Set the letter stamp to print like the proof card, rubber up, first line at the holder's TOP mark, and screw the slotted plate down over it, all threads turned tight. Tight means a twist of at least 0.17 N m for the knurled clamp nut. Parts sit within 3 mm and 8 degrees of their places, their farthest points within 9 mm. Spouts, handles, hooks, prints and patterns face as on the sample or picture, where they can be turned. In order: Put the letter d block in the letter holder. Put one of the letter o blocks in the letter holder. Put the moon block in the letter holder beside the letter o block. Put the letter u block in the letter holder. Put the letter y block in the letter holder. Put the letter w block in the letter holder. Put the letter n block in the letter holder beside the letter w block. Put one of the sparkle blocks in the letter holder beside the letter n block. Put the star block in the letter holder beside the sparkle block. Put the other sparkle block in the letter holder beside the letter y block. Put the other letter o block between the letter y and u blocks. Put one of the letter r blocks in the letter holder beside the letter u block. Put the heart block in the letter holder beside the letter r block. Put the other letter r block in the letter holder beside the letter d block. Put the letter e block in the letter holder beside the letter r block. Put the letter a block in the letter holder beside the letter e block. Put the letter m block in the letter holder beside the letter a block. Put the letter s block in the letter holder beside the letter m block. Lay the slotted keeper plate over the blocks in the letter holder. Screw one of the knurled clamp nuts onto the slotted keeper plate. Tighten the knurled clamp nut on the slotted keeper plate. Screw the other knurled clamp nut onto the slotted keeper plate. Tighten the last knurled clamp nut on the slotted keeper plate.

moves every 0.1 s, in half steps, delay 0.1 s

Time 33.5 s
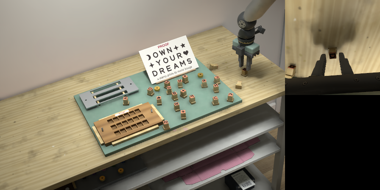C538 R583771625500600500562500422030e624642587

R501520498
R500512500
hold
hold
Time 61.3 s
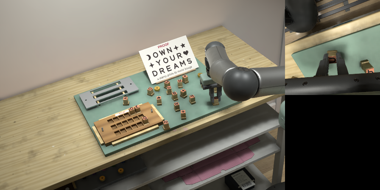C538 R544771574500600500402500482017e551686488

R491460499500498500500
R462448492500486500500e515478491
R429448485500470500500e514484490
R407460478500452500500e509490494
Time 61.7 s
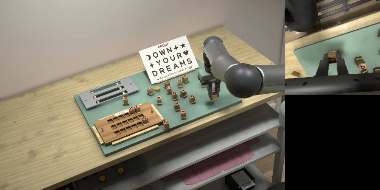C538 R538762573500600500403500474017e554682486

R399474475500440500500e503490502
R397486476500434500500e498492511
R394492476499432502500e491498518
R394496476499432502500e486504522
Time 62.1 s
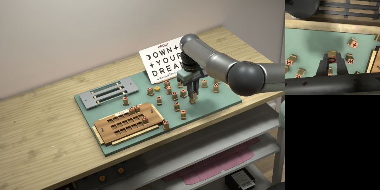C538 R513756567501600500430500429017e554681488

R395498475499434502500e482506524
R395502475499434502500e479510529
R394504476499432502500e475514534
R394504476499432502500e472522539
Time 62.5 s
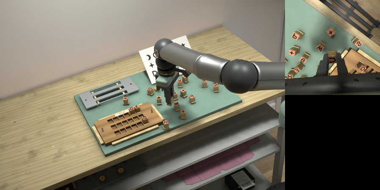C538 R493756561501600500468500405017e549683494

R394506476499434502500
R394508476501434503500
R395506477501434503500
R407508478499446502500e468540560
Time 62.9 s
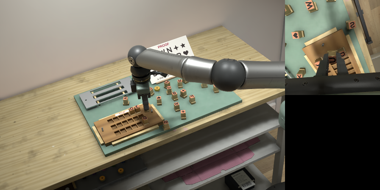C538 R469757556500600500519500402017e542689506

R421508482500462500500e470544561
R443506489500482500500e478538552
R464504493499496502500e486524536
R483504496
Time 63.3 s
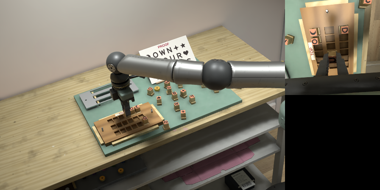C538 R454758552501600500542500409017e537697517

R496502499
hold
hold
R497516501
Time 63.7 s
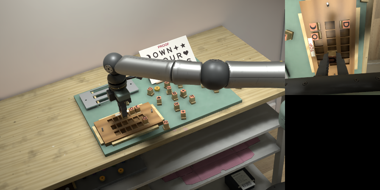C538 R453759552500600500542500409017e536697518

R497530501
R499536502
R500532500
R500528500
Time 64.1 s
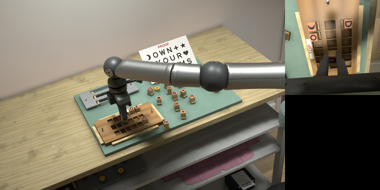C538 R452766552500600500542500409017e536700518

R500524500
R500514500
R500506500500500500510
R500502500500500500509
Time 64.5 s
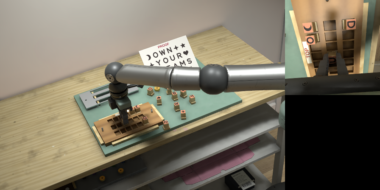C538 R452769552500600500542500409019e536702517

R500498500
R500480500
R504460501
R522438503497496501500
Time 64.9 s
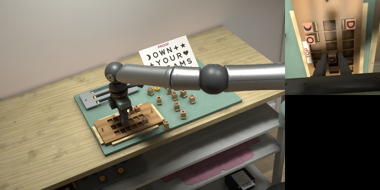C538 R452766552500600500542500409026e536699517

R544426505493492503504e523436465
R568432516490488505500e533424457
R583452523487484506500e536424464
R593468529484482506500e537428476
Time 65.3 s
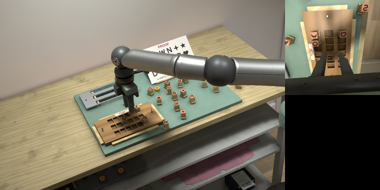C538 R464752554497600494548496412030e543683509

R596480532484482506500e535434490
R597488534487482506500e533438500
R596494539487482506500e530444510
R594498539486484507500e526450519
